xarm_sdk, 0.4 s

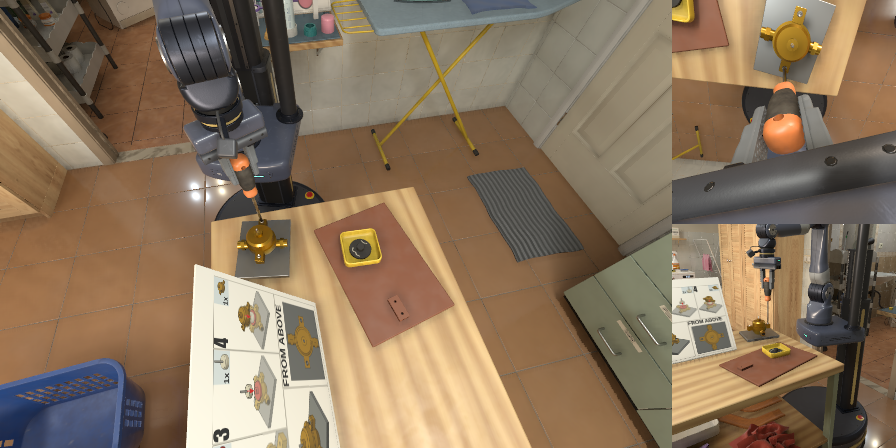R 405 167 1083, -1 0 -100, 64 -77 -1, 31. Base. Camera 774 362 1507, -53 -3 -84, -7 100 0
arm.set_servo_cartesian([404.8, 167.0, 1083.4, -179.4, 0.5, 39.6])
arm.set_gripper_position(240)
base.move(0.0, 0.0, 0.0)

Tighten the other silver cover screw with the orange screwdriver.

arm.set_servo_cartesian([404.9, 167.3, 1087.9, -179.5, 0.7, 44.1])
arm.set_gripper_position(166)
